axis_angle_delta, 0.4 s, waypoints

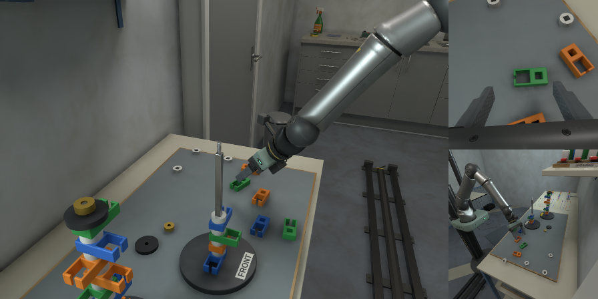R 667 -33 89, 59 -25 -77, -40 -92 0, 78. Base. Camera 496 734 566, 27 -84 -46, -95 -32 2

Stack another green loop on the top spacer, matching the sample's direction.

position: 1.4 -1.9 -2.1; rotation: -0.23 -0.28 -0.93 1.1
base: 0.0 0.0 0.0
